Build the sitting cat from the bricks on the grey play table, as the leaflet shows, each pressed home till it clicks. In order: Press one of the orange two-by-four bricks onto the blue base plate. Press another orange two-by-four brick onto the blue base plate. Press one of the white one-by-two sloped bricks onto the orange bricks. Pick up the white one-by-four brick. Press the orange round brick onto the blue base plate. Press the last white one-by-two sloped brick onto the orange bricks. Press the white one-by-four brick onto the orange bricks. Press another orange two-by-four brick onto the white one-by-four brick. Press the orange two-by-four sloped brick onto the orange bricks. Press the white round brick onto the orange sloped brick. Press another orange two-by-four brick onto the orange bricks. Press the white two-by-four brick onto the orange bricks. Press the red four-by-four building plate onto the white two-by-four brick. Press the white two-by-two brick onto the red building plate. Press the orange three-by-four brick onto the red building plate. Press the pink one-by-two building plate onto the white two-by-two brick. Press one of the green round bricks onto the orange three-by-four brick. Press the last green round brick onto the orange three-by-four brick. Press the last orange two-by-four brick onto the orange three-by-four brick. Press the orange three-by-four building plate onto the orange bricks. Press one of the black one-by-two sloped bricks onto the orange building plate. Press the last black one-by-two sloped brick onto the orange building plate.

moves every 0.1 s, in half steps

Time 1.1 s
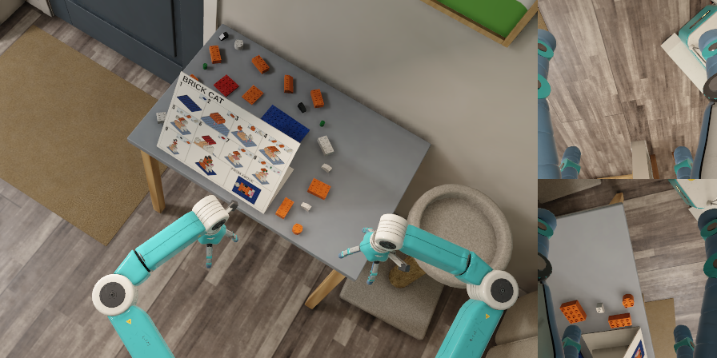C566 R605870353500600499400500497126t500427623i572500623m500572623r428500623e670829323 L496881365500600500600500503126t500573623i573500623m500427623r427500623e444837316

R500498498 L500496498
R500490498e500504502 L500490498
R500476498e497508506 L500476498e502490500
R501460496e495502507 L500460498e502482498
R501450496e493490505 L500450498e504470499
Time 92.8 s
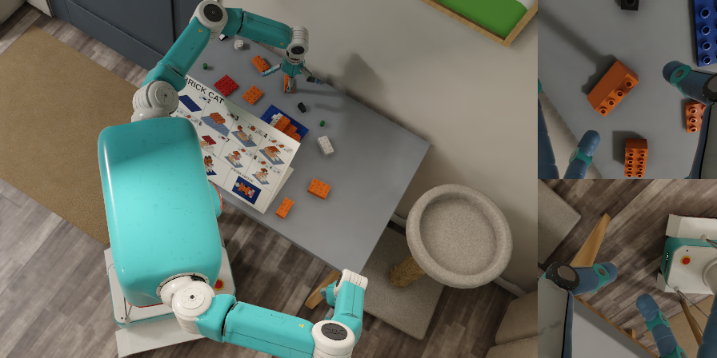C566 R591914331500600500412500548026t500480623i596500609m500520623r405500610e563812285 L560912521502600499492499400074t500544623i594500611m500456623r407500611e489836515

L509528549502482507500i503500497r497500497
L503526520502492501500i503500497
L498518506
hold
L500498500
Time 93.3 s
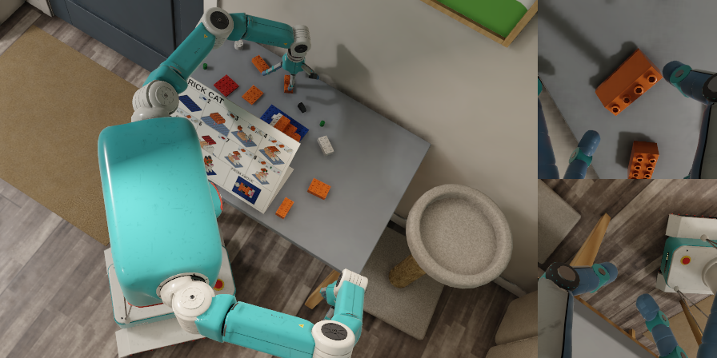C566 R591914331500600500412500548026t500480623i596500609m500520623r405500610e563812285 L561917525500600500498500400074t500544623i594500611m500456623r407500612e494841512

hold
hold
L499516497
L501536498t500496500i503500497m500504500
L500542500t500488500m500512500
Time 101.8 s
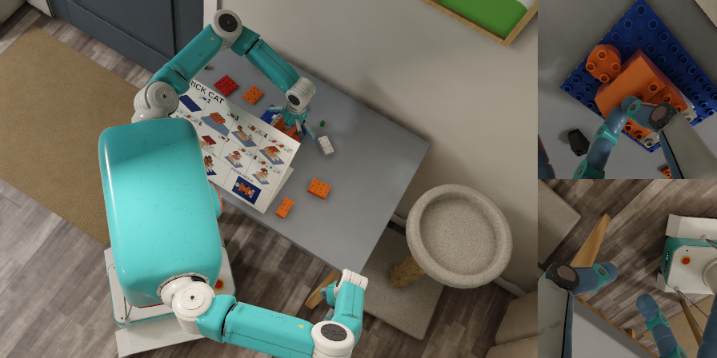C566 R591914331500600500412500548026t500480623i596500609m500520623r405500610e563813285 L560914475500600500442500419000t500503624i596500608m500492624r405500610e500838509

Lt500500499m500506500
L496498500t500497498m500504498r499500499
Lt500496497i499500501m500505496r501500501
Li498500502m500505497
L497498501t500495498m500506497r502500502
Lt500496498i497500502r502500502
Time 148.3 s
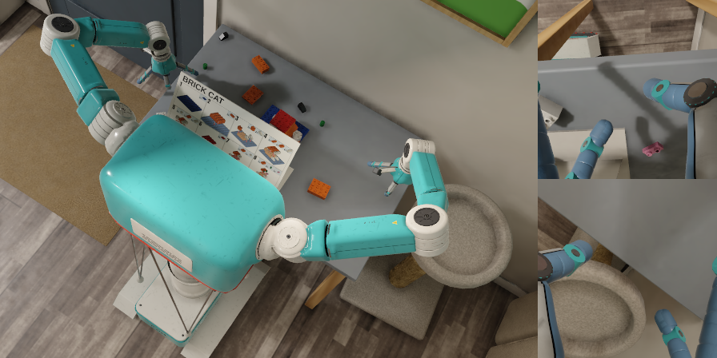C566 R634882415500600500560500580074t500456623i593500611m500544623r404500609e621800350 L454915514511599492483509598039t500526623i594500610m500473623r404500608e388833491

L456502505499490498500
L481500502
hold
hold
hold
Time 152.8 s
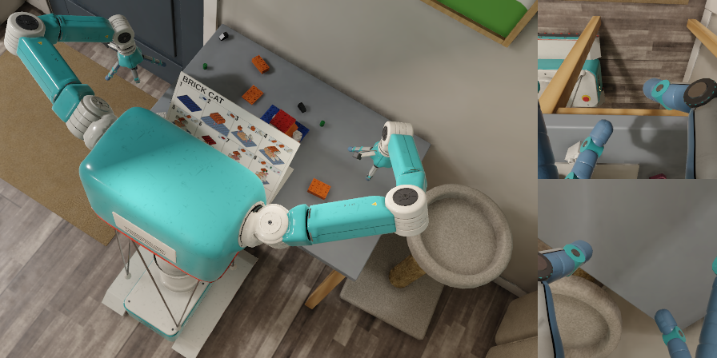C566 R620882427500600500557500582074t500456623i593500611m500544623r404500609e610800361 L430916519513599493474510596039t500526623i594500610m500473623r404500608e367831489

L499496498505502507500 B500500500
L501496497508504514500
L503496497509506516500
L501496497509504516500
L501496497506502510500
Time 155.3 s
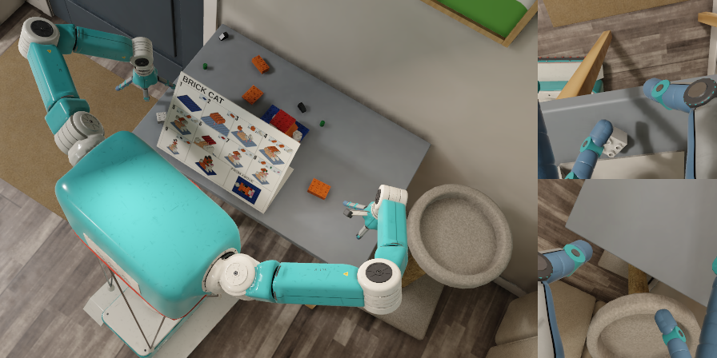C566 R611882380500600500570500571074t500456623i593500611m500544623r404500609e589800317 L440916503500600500494500600039t500526623i594500610m500473623r404500608e376833487

R498496501 L494498499 B515494503
B530494513
B540496528
R503502508 B540497534
B533498531
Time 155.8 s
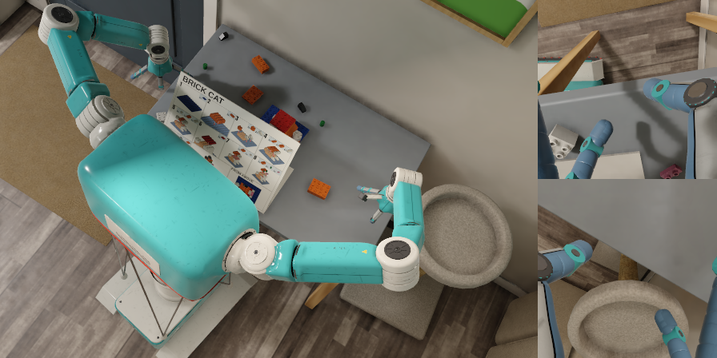C566 R623883392500600500570500571074t500456623i593500611m500544623r404500609e600800329 L451916515500600500494500600039t500526623i594500610m500473623r404500608e387833498

L494492494 B519498523
hold
L498496497
R498496497
hold
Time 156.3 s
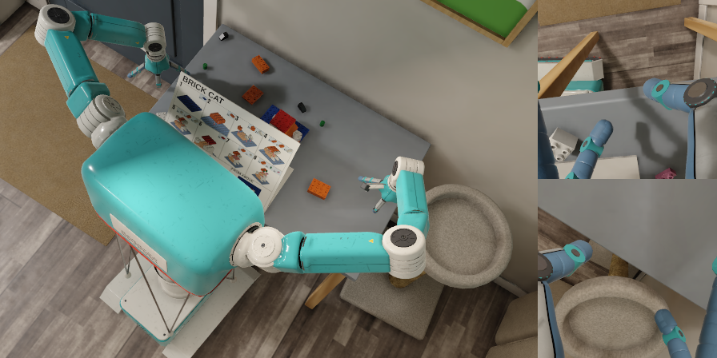C566 R625882401500600500567500574074t500456623i593500611m500544623r404500609e606800337 L449916517500600500490500600039t500526623i594500610m500473623r404500608e386832498

hold
hold
hold
hold
R488506507500498500500t500502500m500498500 L501500486501498497500t500502500m500499500
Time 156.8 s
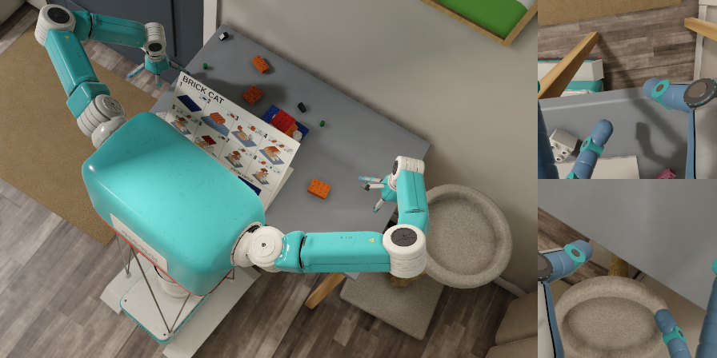C566 R624882401500600500567500574074t500456623i593500611m500544623r404500609e606800337 L449916517500600500490500599039t500526623i594500610m500473623r404500608e386833498

R473518514500494500500t500510500m500490500 L500500468500498496500
R453534527500490500500t500512500m500488500 L501502446500496493500
R433550540500486500500t500512500m500488500 L503504431501494490500m500499500
R419560548500482500500t500513500m500487500e504512565 L505506423501494490500
R415564552503480501500t500509500e500516579 L504504421501492490500
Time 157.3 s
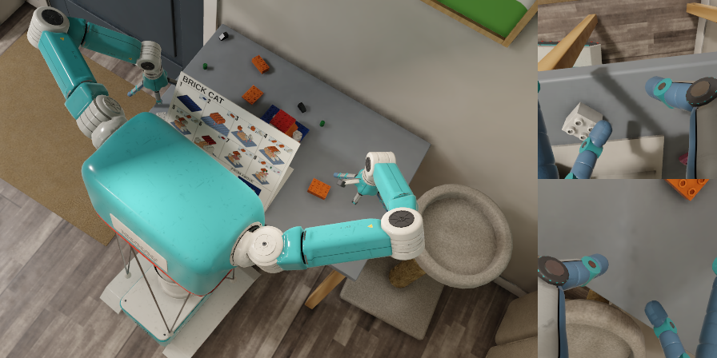C566 R608896411500600500557500582042t500473623i593500611m500529624r404500609e607803348 L450918500508600502485499599042t500528623i594500610m500472623r404500608e381832496

R412566552501480502500t500509497i502500498m500486496r501500500 L503504422501492490500
R414564551501482502500t500503500i503500497m500496500r500500499 L503504426501494490500
R419562548500482500500t500507497i503500498m500490496r500500499 L502502441499496491500
R428556543500484500500t500516493i501500499m500479489r503500502e482532580 L503500461499498494500
R450542529503490501500t500503499i503500497m500495498r499500500 L502500480501498497500
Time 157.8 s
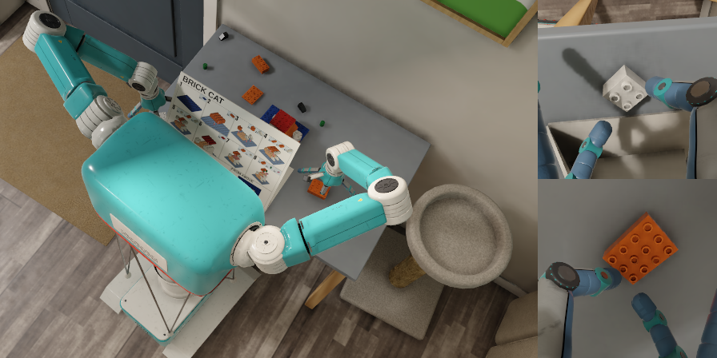C566 R587913424500600499543501590009t500488618i594500611m500510617r406500610e604811372 L451919485515599503481500598042t500528623i594500610m500472623r404500608e379834494

R474528515503494501500t500506498i499500500m500490496r500500501 L500500493
R490514503t500490505i502500498m500513507r498500499
R497504499500500500500
hold
hold
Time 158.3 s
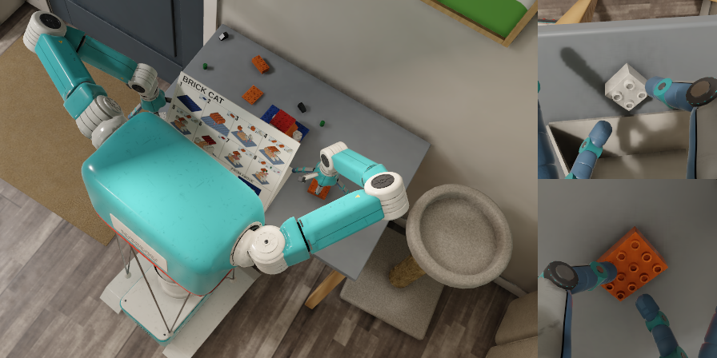C566 R585916425500600500542500591028t500479623i596500609m500520623r404500609e603814375 L451919484515599503480500598042t500528623i594500610m500472623r404500608e379835494

hold
hold
L498512501
L498526501t500497500i502500498m500504500
L499532498t500489500m500511500
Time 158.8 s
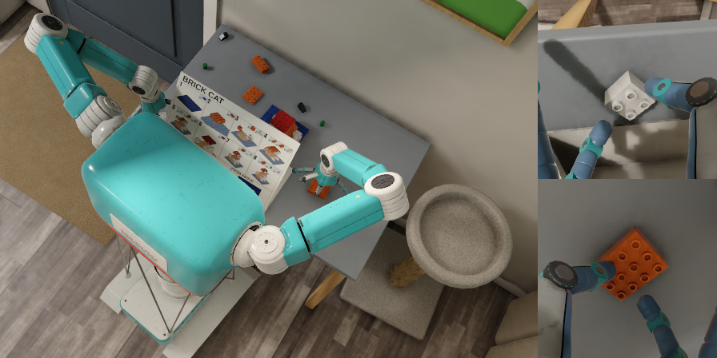C566 R585916425500600500542500591029t500479623i596500609m500521623r404500609e603814375 L451922485515599503480500598041t500527623i594500610m500472623r404500608e379837494

L500528500m500511500
L499514498t500496499i502500498m500506498r501500501
Lt500487493i500500499m500521489r504500503
L499500498t500476485i498500502m500535475r505500504
Lt500471479i496500503m500539468r505500504
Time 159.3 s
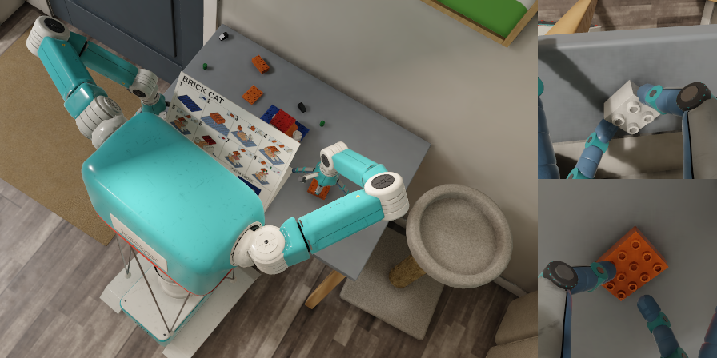C566 R585916425500600500542500591029t500479623i596500609m500521623r404500609e603814375 L451926485515599503480500598026t500520622i592500612m500481622r407500611e380840494

Li495500504r505500504
Li495500504m500539469r505500504
L498490501t500472481i495500504r506500504
L499478503i497500502r506500504
L499468522i498500501r506500504
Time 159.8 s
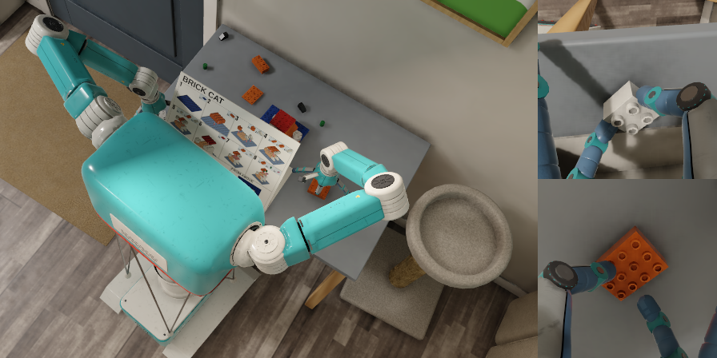C566 R585916425500600500542500591029t500479623i596500609m500521623r404500609e603814375 L451924485515599503480500598025t500518621i585500617m500480622r415500617e379839494

L498468555r506500503
L496470576i498500501r506500503
L497472585i496500502r506500503
L499478573m500539468r505500503
L499484549i496500502r504500502
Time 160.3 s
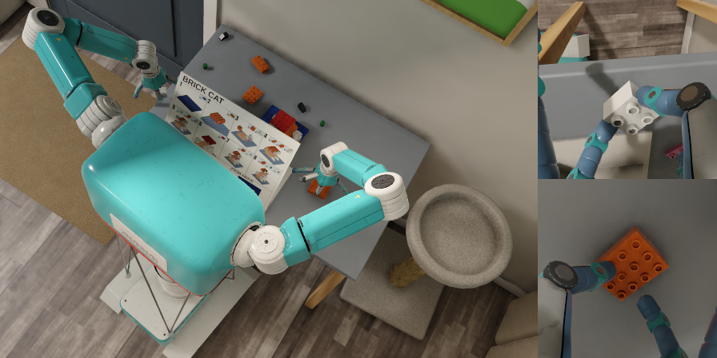C566 R585916425500600500542500591029t500479623i596500609m500521623r404500609e603814375 L451917505515599503480500598025t500518621i581500619m500480622r423500621e379831494

L499480526i496500502
L501470509500502500500e502480499
L515464503500518500500i496500502
L539468500500544500500
L557478499500564500500
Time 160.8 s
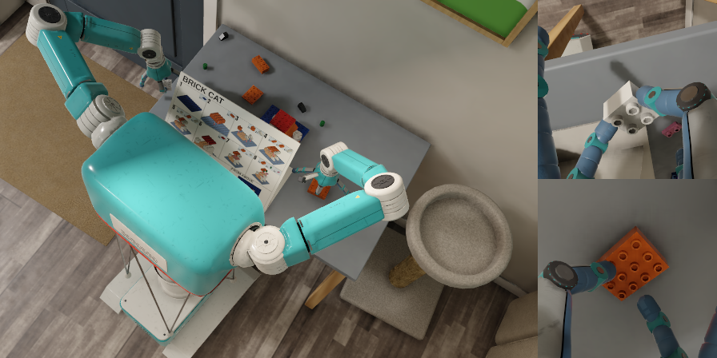C566 R585916425500600500542500591029t500479623i596500609m500521623r404500609e603814375 L456910507516599499503500600025t500518621i577500622m500480622r425500622e381828495

L567486500502576499500
L572490499502580499500
L573492501500580500500
L573492501500580500500
L572492499502580499500e578516526
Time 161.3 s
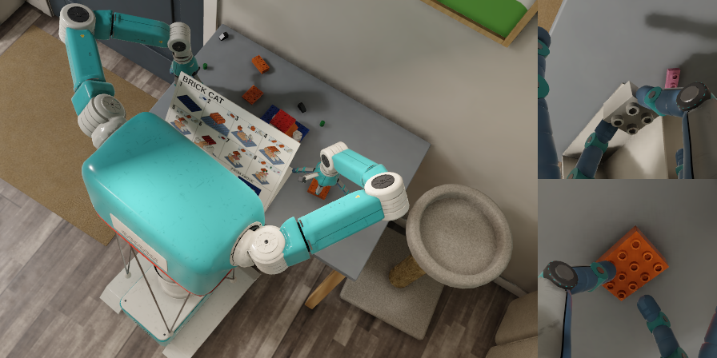C566 R585916425500600500542500591029t500479623i596500609m500521623r404500609e603814375 L474908508512599489565501576025t500518621i576500622m500480622r425500622e399837504

L572492499502580499500e582514521
L570492500502580499500
L571492498502580499500
L571494495502580499500
L572492492502580499500
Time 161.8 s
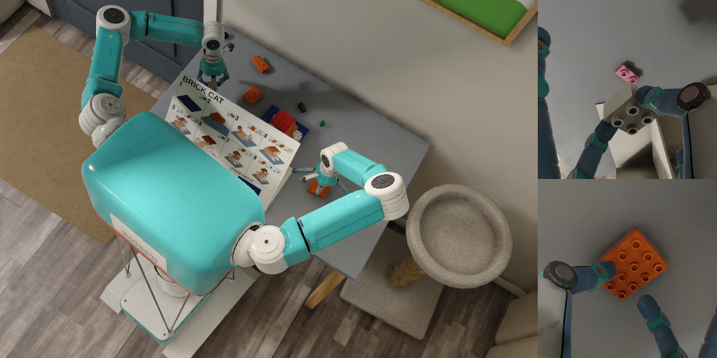C566 R585916425500600500542500591029t500479623i596500609m500521623r404500609e603814375 L496907507500599484600500502025t500518621i576500622m500480622r425500622e422841508

L569492487500582500500
L568492481500582500500
L566492475502580499500
L565490469502580499500
L564490467502580499500
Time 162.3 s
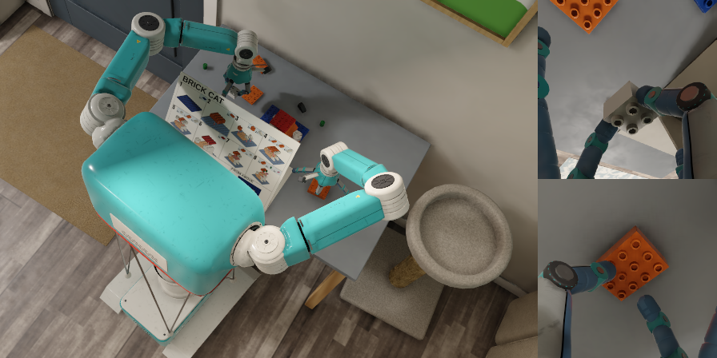C566 R585916425500600500542500591029t500479623i596500609m500521623r404500609e603814375 L515905501489599488573500432025t500518621i576500622m500480622r425500622e447842505

L563492465502580499500
L562492463502582499500
L563492465500580500500
L563492465500580500500
L562492463499580498500
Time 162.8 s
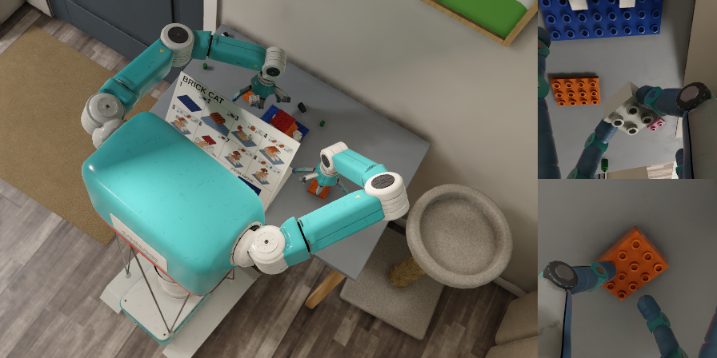C566 R585916425500600500542500591029t500479623i596500609m500521623r404500609e603814375 L531904493484599498513500401025t500518621i576500622m500480622r425500622e467840495

L562492463501580497500
L562492463502580499500
L559494465502576499500
L545502474500558500500
L524514486500534500500
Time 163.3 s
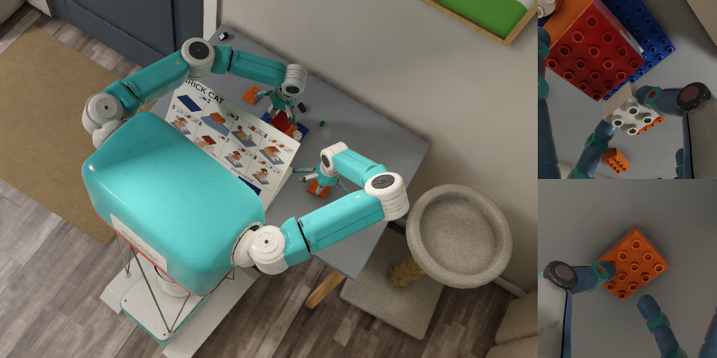C566 R585916425500600500542500591029t500479623i596500609m500521623r404500609e603814375 L546903484487599508447500415025t500518621i576500622m500480622r425500622e482839483

L510518494500514500500
L502510496
L499502498
hold
hold
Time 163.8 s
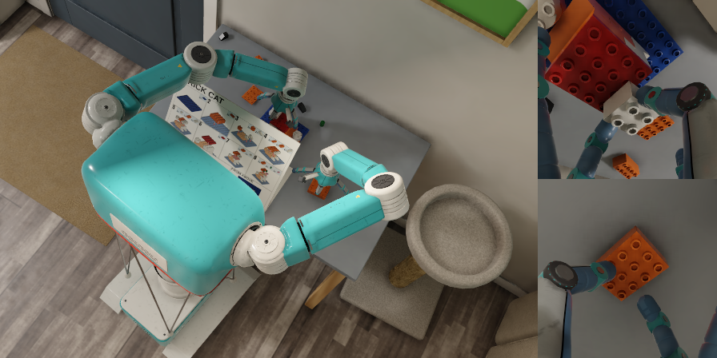C566 R585916425500600500542500591029t500479623i596500609m500521623r404500609e603814375 L548906484487599509441500419025t500518621i576500622m500480622r425500622e484841481

hold
L499498498
L499500498
L499502498500502500500
L499502498
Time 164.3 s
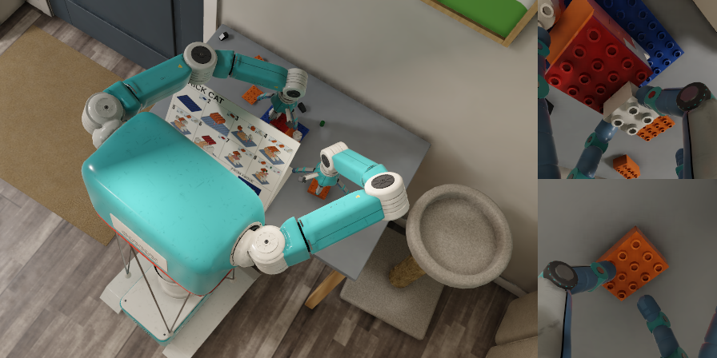C566 R585916425500600500542500591029t500479623i596500609m500521623r404500609e603814375 L548907484487599509441500419025t500518621i576500622m500480622r425500622e484841481

L499504498
L499506498t500473482i499500500
hold
hold
R498498501 L499498498
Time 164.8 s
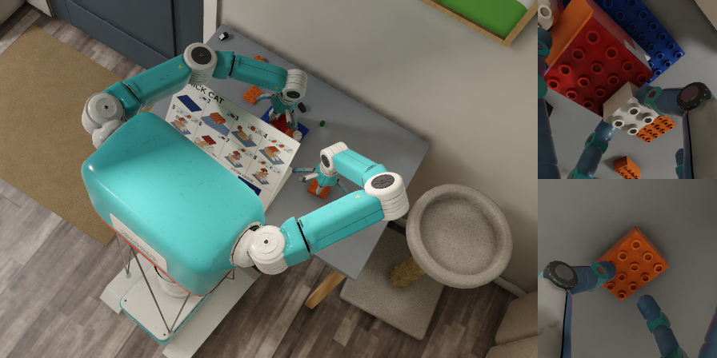C566 R585916425500600500542500591029t500479623i596500609m500521623r404500609e603814375 L548908484487599509441500419025t500518621i575500622m500480622r425500622e484841481

L499494498
hold
hold
L500500500
L500502500
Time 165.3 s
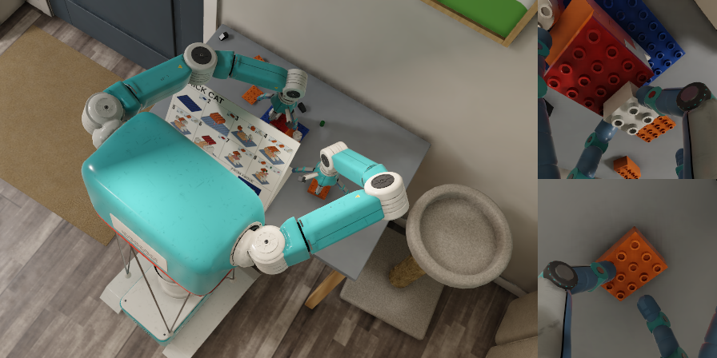C566 R585916426500600500542500591029t500479623i596500609m500521623r404500609e603814375 L548908484487599509441500419025t500518621i575500622m500480622r425500622e484841481

L499502498
hold
hold
L499506498
L499512498
L501514497
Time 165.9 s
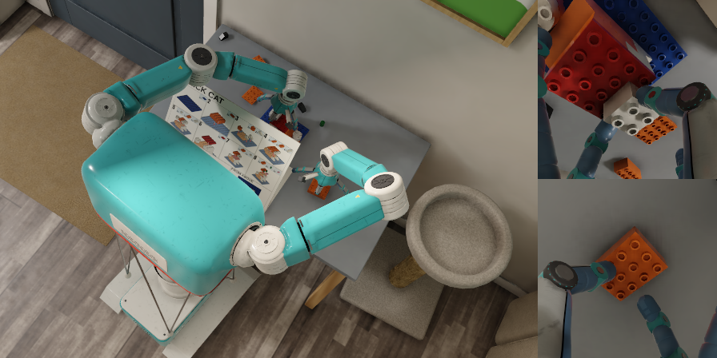C566 R585916425500600500542500591029t500479623i596500609m500521623r404500609e603814375 L548909484487599509441500419025t500518621i575500622m500480622r425500622e484842480

L501514497
L501514497
L501516497
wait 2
L499508498t500485492m500523488
L499502498t500499500m500501500
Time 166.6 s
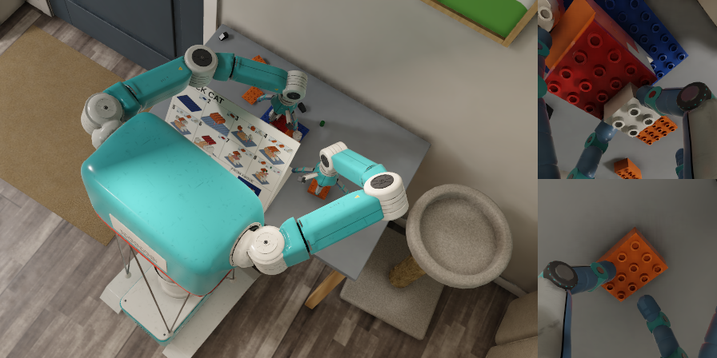C566 R584916425500600500542500591029t500479623i596500609m500521623r404500609e603814375 L548909484487599510441500419025t500519621i575500622m500481621r425500622e484842480

L499500498t500501500m500499500
Lt500502500m500498500
L499498498t500503500m500497500
L499492498t500503500
L499478498
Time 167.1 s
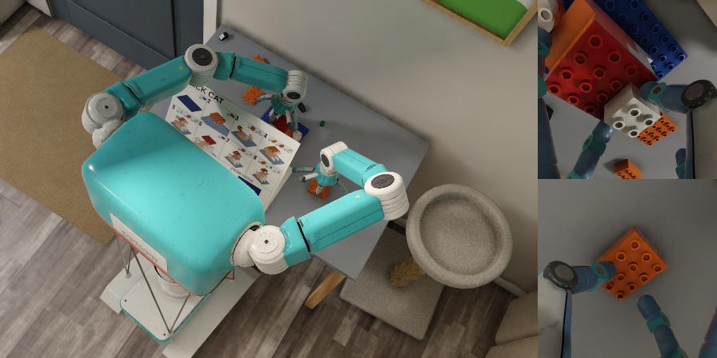C566 R585916426500600500542500591029t500479623i596500609m500521623r404500609e603814375 L548909483487599509441500419032t500522622i575500622m500477622r425500622e484842480

L497460502t500502500i507500497m500498500r493500497
L491432505499496498500t500503501i512500494m500497501r487500493
L478414513499490498500t500503501i512500493m500497501r484500490
L448438533498480497500t500503501i513500491m500497501r487500491
R499498498 L418472553497468495500i510500493r490500493
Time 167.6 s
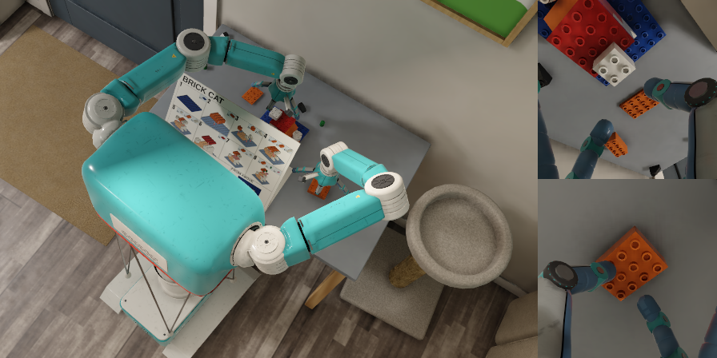C566 R585916425500600500542500591029t500479623i596500609m500521623r404500609e603814375 L545894486488599508445500416039t500526623i586500616m500474623r412500615e477833489

L402490562496462493500i508500494r494500495
L402494562496462493500
L404494561496462493500i502500498r498500498
L402494562497460495500
L402494562499462494500
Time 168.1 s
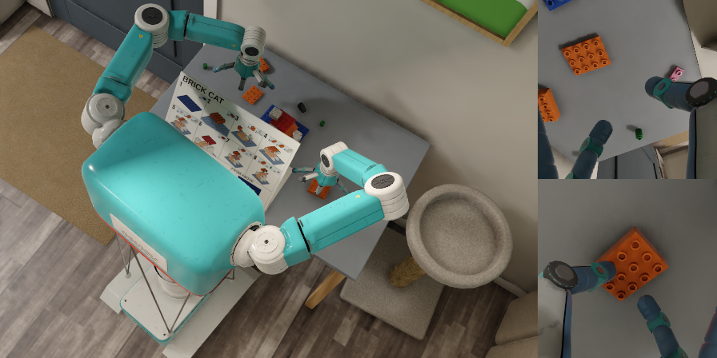C566 R585916425500600500542500591029t500479623i596500609m500521623r404500609e603814375 L516892505493600501482500402042t500528623i595500610m500473623r404500609e447832505

L404494561499462494500i502500498
L409494558499464494500i503500497
L418494553500468493500
L439494538501476495500
L462496522501484497500
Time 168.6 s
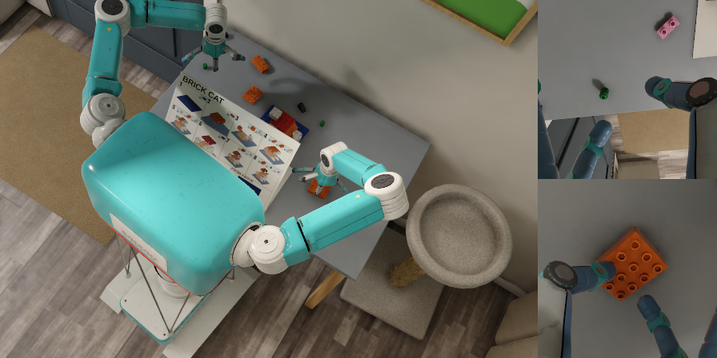C566 R585916425500600500542500591029t500479623i596500609m500521623r404500609e603814375 L495891519500600500511500401042t500528623i594500610m500473623r404500609e422830509

L483498510
hold
L499496498
hold
R499498498
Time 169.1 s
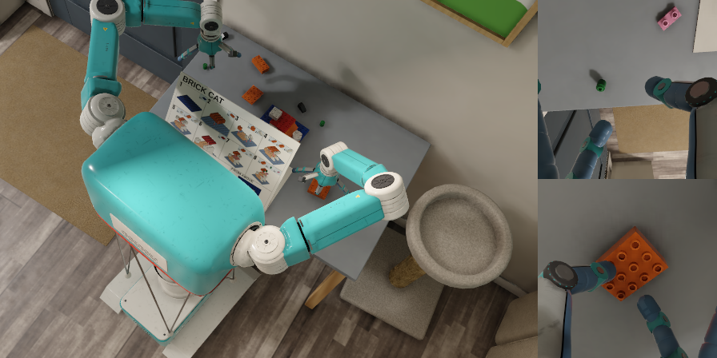C566 R585916425500600500542500591029t500479623i596500609m500521623r404500609e603814375 L491891521500600500516500401042t500528623i594500610m500473623r404500609e420830508

R500510500500504500500
R503522501500506500500
R503526501500504500500
R500522500
R499510498
